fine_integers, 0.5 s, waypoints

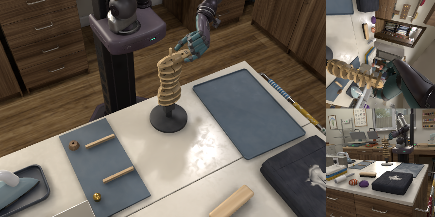R 515 1 1198, -6 -88 -47, 100 -5 -2, 32, tips 15 15 124, 14 80 125, 6 44 69, -10 41 61, -22 40 55. Base. Camera 1250 -525 1950, -56 35 -75, 51 86 1
51499,146,119779,16013,15390,-9851,3186,1474,1503,12450,1437,7964,12534,641,4414,6916,-980,4120,6076,-2180,3998,5481,0,0,0

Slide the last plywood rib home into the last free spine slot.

51510,1376,119920,16014,15390,-9844,6603,1474,-1168,12252,1536,10279,12438,641,4380,7349,-979,4122,6433,-2096,3915,5768,2,35,1
